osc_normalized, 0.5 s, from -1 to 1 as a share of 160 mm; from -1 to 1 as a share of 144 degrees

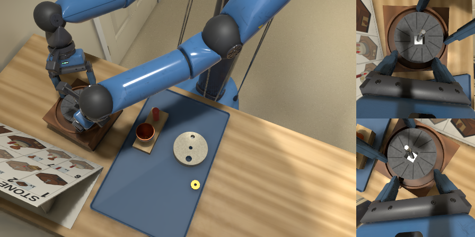R 522 -220 99, 28 33 -90, 73 -68 -2, 87. L 565 -127 100, -4 -41 -91, -100 9 0, 87. Base. Camera 703 234 805, -36 -19 -91, -56 82 5

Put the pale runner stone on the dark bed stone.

[-0.004, -0.009, 0.003, -0.001, 0.001, -0.003, -0.86, 0.008, 0.011, 0.001, 0.002, -0.001, 0.002, -0.86, 0.000, 0.000, 0.000]
